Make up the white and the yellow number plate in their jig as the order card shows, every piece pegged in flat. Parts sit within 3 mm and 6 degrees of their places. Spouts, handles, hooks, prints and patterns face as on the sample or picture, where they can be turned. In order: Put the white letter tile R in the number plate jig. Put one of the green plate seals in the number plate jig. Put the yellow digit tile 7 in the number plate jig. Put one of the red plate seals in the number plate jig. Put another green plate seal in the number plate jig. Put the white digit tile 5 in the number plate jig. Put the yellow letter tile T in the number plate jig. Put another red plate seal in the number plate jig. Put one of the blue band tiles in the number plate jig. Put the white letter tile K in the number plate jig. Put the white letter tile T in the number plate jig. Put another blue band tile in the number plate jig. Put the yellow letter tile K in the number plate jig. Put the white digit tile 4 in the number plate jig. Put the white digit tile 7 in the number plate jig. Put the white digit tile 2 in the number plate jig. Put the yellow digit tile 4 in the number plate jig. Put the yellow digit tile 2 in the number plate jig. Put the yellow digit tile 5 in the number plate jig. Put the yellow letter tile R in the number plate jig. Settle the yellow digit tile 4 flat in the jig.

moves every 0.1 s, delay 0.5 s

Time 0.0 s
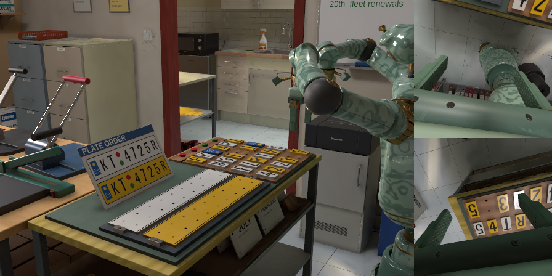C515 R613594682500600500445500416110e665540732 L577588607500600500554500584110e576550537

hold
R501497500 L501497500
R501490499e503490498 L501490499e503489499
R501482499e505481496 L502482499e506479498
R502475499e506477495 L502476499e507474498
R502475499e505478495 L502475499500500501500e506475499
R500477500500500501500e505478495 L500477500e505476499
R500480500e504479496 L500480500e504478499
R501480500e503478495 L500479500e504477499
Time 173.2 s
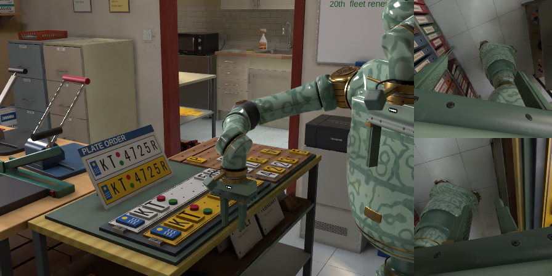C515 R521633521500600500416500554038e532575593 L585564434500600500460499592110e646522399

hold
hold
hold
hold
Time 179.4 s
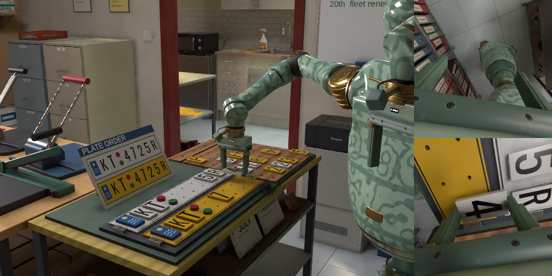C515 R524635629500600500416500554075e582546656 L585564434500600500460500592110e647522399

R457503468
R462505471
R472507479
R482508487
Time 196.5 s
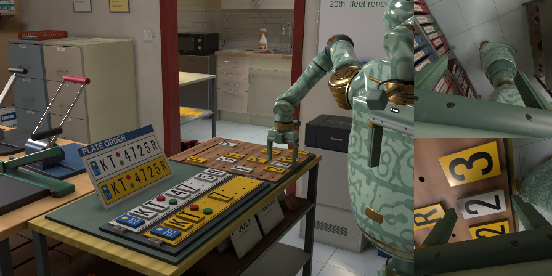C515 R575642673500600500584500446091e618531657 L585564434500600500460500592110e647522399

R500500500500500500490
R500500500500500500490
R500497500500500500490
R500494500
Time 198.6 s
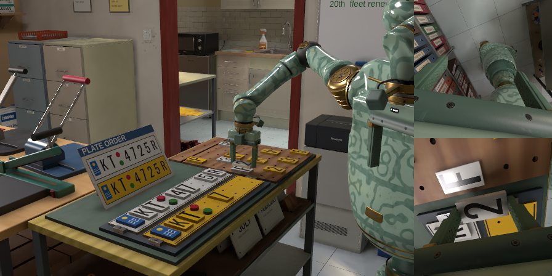C515 R533635646500600500584500446075e593536657 L585564434500600500460500592110e647522399

R459505473500500500500
R470506481
R482507488
R492506495
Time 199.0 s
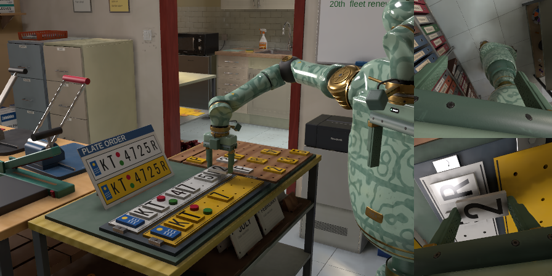C515 R512635632500600500584500446075e576549654 L585564434500600500460500592110e647522399

R497504499e498500498
Re500497500
hold
hold
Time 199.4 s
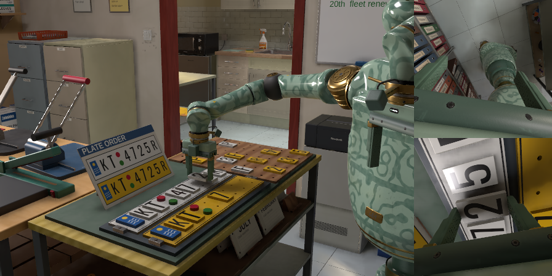C515 R496638622501600500584499446075e562562645 L585564434500600500460500592110e647522399

R501501501500499500500
R501502501
R501503501
R501503500
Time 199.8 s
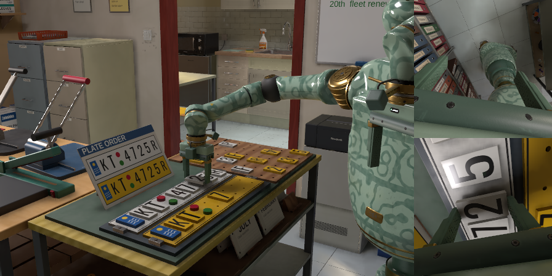C515 R494639621500600500584500446075e560563643 L585564434500600500460500592110e647522399

R500504500
R500505500
R501505500
R501506500
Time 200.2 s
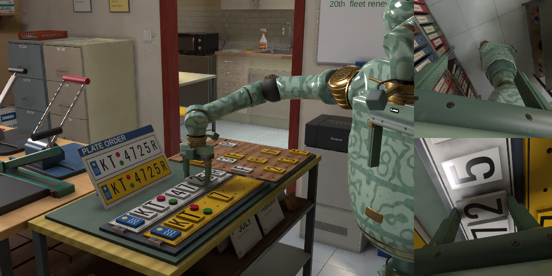C515 R495640621500600500585500447075e560563643 L585564434500600500460500592110e647522399

R501508500
R501508500
R501508500
hold
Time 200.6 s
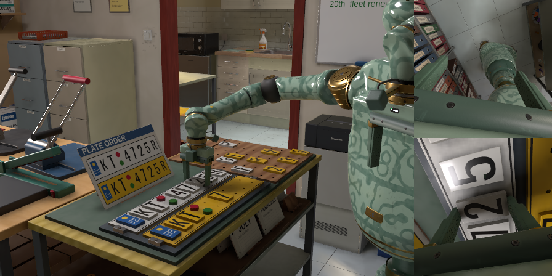C515 R494642621500600500585500447075e559564643 L585564434500600500460500592110e647522399

hold
R501504500
R501501500500499499513
R501500500
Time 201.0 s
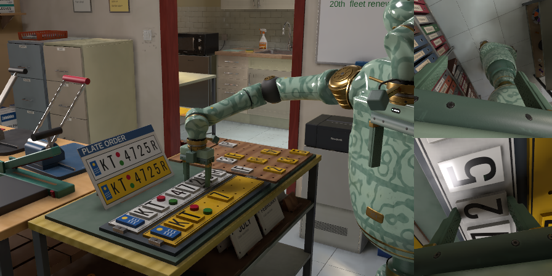C515 R494643621499600500584501446075e559565643 L586564434500600500460500592110e647522399

hold
R501499500
hold
R500497500
R500494500
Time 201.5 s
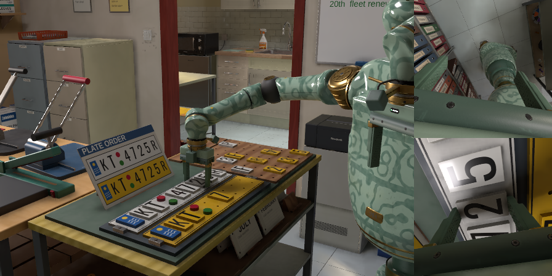C515 R494643621500600500585501447087e559564643 L585564434500600500460500592110e647522399

R501491501
R502488502
R507487508
R514488516500500500503
R524491529
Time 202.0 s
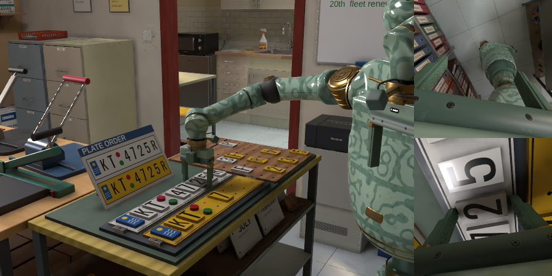C515 R495642621500600500585500447088e559564643 L585564434500600500460500592110e647522399

R532494539
R538497546
R540499548499501500500
R541500549e534473512
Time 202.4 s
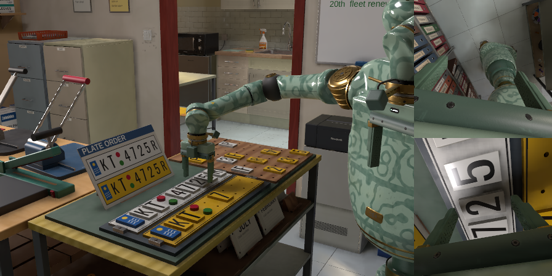C515 R496638623500600500585500447088e561562645 L585564434500600500460500592110e647522399

R541500550
R541500550
R541500550
R540500549501500500500
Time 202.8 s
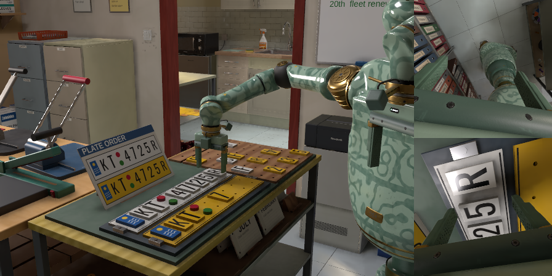C515 R509635639500600500585500447091e573551653 L585564434500600500460500592110e647522399

R540500549e523493503
R541500550e522498503
R541501550500501500500e519501502
R540501549e516505502
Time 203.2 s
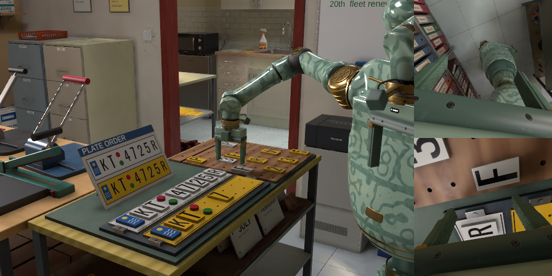C515 R527635660500600499585500447091e587540657 L585564434500600500460500592110e647522399

R539501548e514509502
R538504546
R534507542
R524509531
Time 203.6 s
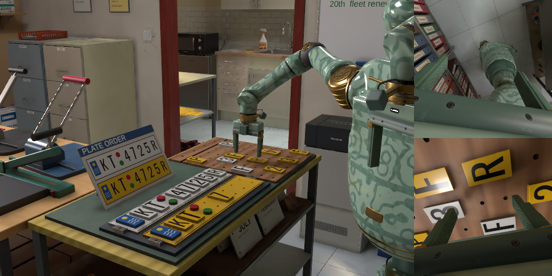C515 R545635682500600500585500447091e597537658 L585564434500600500460500592110e647522399

R514509519501500500500
R506507509
R502504503
R501502500
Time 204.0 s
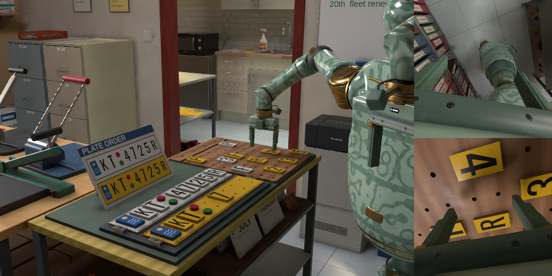C515 R560635701500600499584500446091e603541659 L585564434500600500460500592110e647522399

hold
R500500500
hold
hold
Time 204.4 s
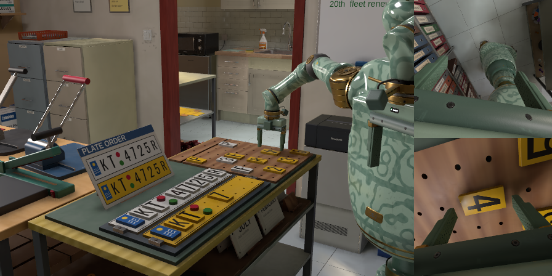C515 R570640713500600499584500446091e602547660 L585564434500600500460500592110e647522399

R500503500
R501506499500499500500
R500508499
R500508500
R500506500
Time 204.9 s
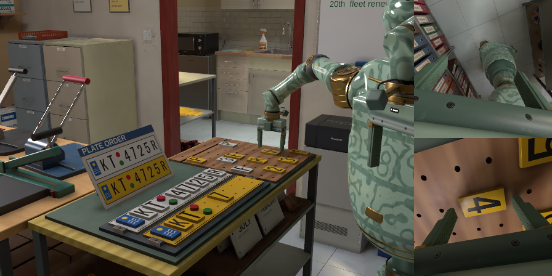C515 R570640713500600500584500446091e602548660 L585564434500600500460500592110e647522399

R500504500500500500460
R501502500500500500460
R500500500500500500460
R500500500500500500490
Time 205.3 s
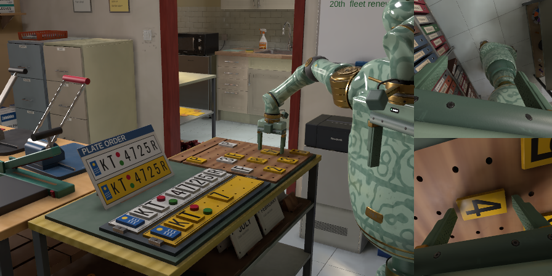C515 R570643713500600500585500447091e601549660 L585564434500600500460500592110e647522399

R500499500500500500490
R500497500500500500490
R500493500
R501489499
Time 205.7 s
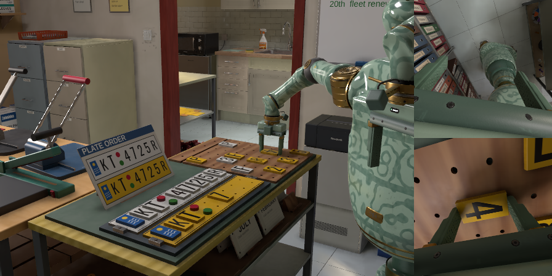C515 R570645713500600500585500447075e600551660 L585564434500600500460500592110e647522399

R500486498500499500500
R496485491500494500500
R492485481500487500500
R485488466500477500500e514478497
R479491454500469501500
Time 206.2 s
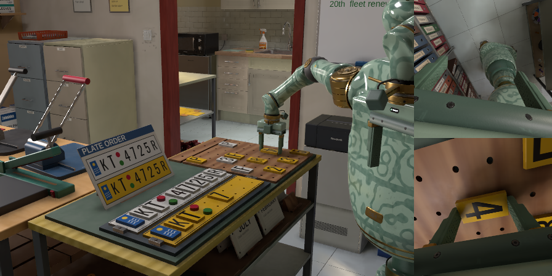C515 R570643713500600500585500447075e601550660 L585564434500600500460500592110e647522399

R475495446500464501500
R473498442500462500500
R473500442500461500500
R473500441499461500500e491496499
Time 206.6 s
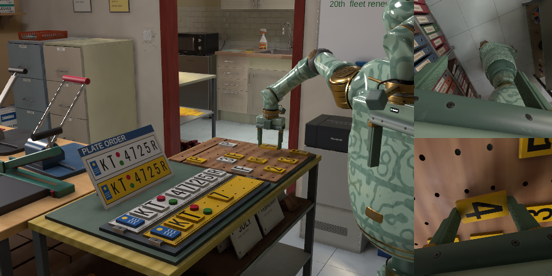C515 R567636707501600500591500460075e604543660 L585564434500600500460500592110e647522399

R473499441499461500500
R473499442499461500500
R473500442500461500500
R473500442500461501500
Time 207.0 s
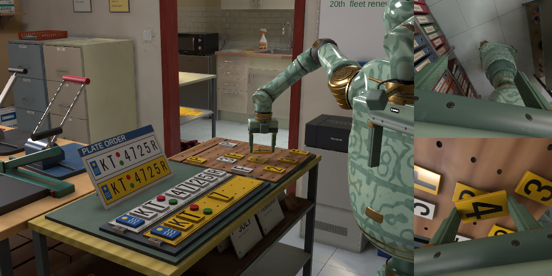C515 R556635683500600501599500514075e606534658 L585564434500600500460500592110e647522399

R473499442499461501500
R473499443499461500500
R473499443500461500500
R473500443500461501500
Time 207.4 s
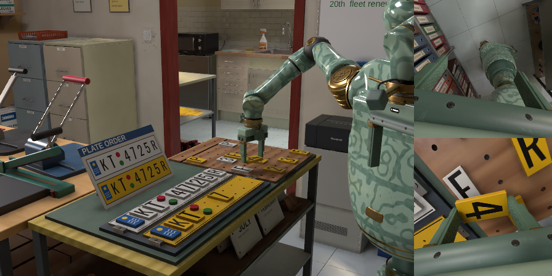C515 R544635658501600501574499568075e599532658 L585564434500600500460500592110e647522399

R473500442499461501500
R473499442499461501500
R473499443500461501500
R473500444500461501500
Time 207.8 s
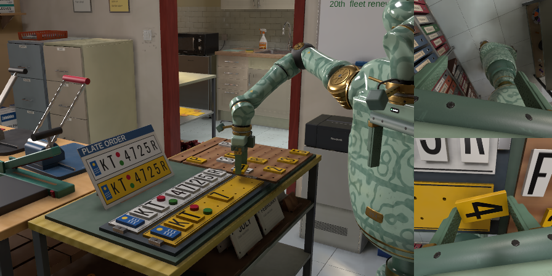C515 R531635632501600500522499598075e587537656 L585564434500600500460500592110e647522399

R474503447500463500500e462534470
R477506452500467500500
R483506464500476501500
R491507478500485501500
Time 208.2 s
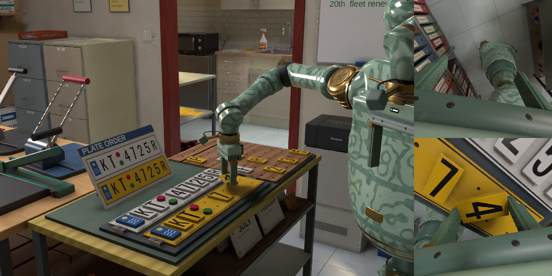C515 R519635607500600500463500593075e572552652 L585564434500600500460500592110e647522399

R496506490500492501500
R499505497
hold
hold
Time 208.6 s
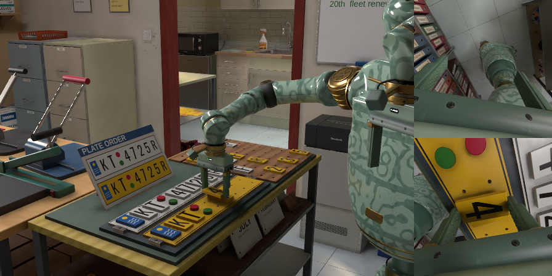C515 R508637584501600500421501562075e556567639 L585564434500600500460500592110e647522399

hold
R499500501
R498501501499501500500
R499502500
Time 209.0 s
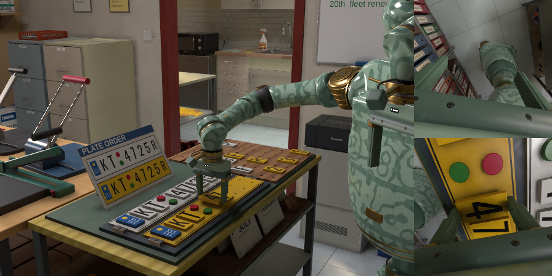C515 R507640580500600501416500553075e552571635 L585564434500600500460500592110e647522399

hold
R500501500
R500502500
R500504500
R500505501
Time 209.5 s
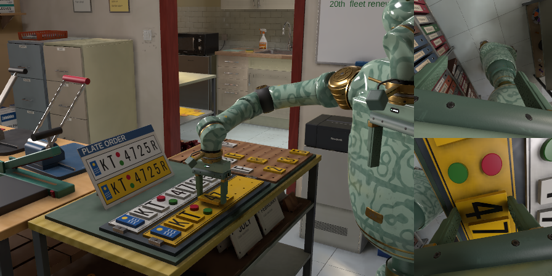C515 R506640580500600500416500554075e552571635 L585564434500600500460500592110e647522399

R501506501
R501509501501500500500
R501511501
R501513501
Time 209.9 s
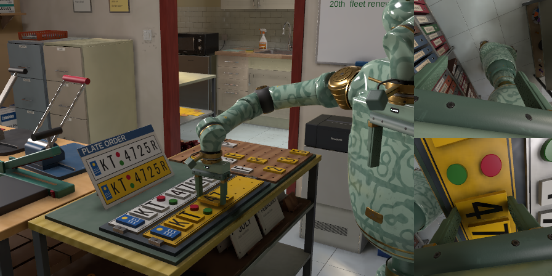C515 R506641580500600500416500554075e552571634 L585564434500600500460500592110e647522399

R501513501
R500511500
hold
hold
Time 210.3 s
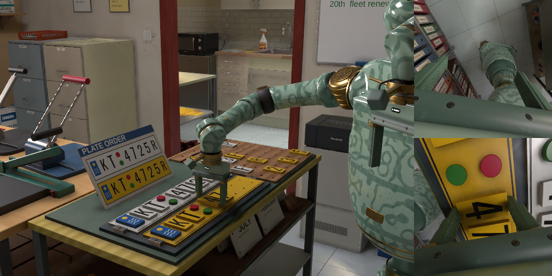C515 R506641580500600499416500555075e552572634 L586564434500600500460500592110e647522399

R500503500
R500501500499500499513
R500500500
hold
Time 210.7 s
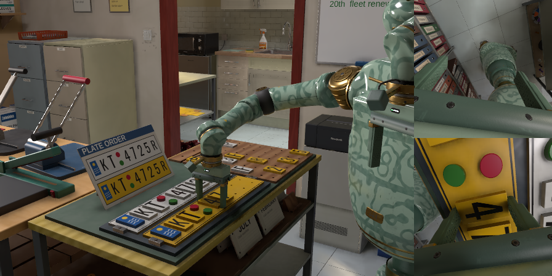C515 R506643581500600501416499555075e552572634 L586564434500600500460500592110e647522399

hold
hold
R501498500
R501495500
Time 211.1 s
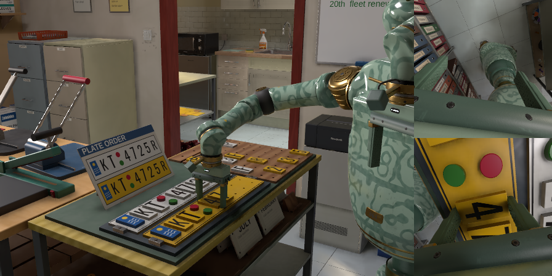C515 R506643581500600501416500555076e552572634 L585564434500600500460500592110e647522399

R500490500
R501487502
R505487509
R509487519500500500503
R516490533
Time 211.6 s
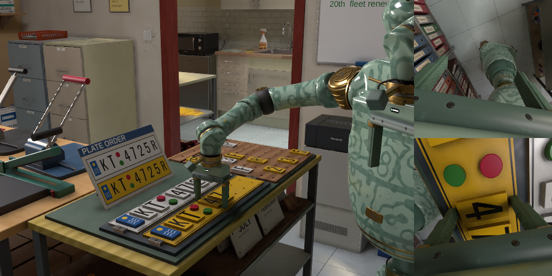C515 R506643581500600500416500555088e552572634 L585564434500600500460500592110e647522399

R523494544
R528497550500500500500
R531499553
R533500553
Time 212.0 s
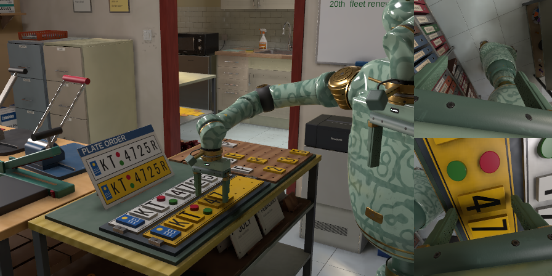C515 R507638582500600500416500554088e553570636 L585564434500600500460500592110e647522399

R534500552
R536500550500500500500
R538500549e538466507
R539500548e537470504
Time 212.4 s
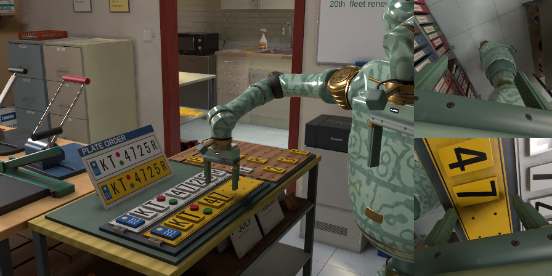C515 R516635600500600500416500554091e565559648 L585564434500600500460500592110e647522399

R540501547e535473501
R542501546e534476499
R543502544e534481498
R542504540
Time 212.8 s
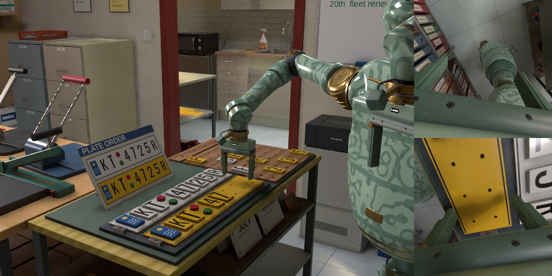C515 R531635623500600500416500554091e583541656 L585564434500600500460500592110e647522399

R538507535
R528509525
R518509515
R509508507
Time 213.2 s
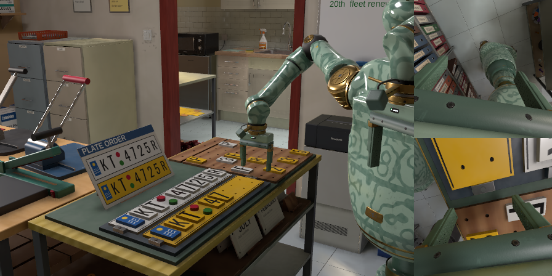C515 R549635644500600500416500554091e599529657 L585564434500600500460500592110e647522399

R503505503
hold
hold
hold
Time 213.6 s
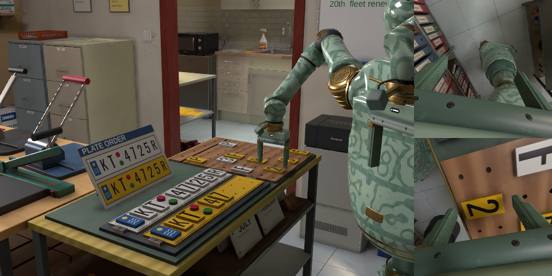C515 R565638658500600500416500554091e608526656 L585564434500600500460500592110e647522399

R500500500500500501500
R500501500
R500503500
R500506500500499500500
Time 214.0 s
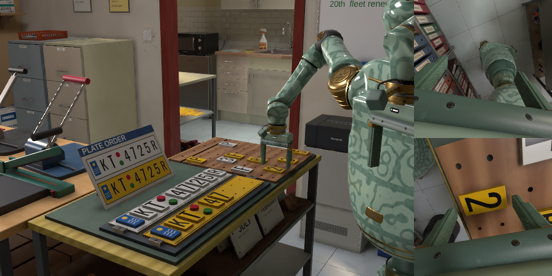C515 R567640660500600500416501554091e609526656 L585564434500600500460500592110e647522399

R500508500
R500508500
R500506500
R500504500500500500460
R500501500500500500460
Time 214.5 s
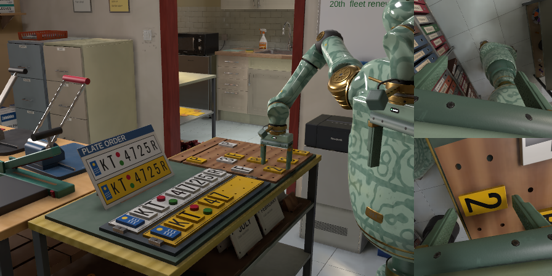C515 R567641660500600500416500554091e609527656 L585564434500600500460500592110e647522399

R500500500500500500460
R500500500500500500490
R500499500501500500490
R500497500500500500490
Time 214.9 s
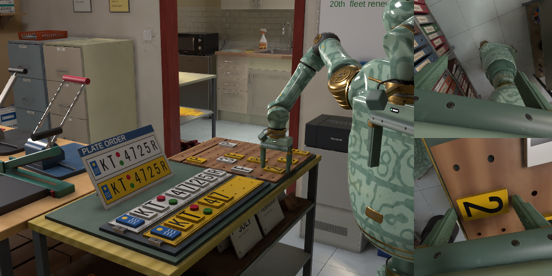C515 R567644660500600500415500553091e607529657 L585564434500600500460500592110e647522399

R501493500
R500489500
R499486499
R493485494e505494498
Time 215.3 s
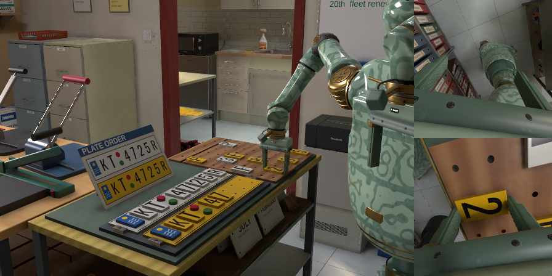C515 R567645660500600500415500553075e606529657 L585564434500600500460500592110e647522399

R485485487e500497499
R473488477e488500500
R464491468e477505501
R459495461e473513503
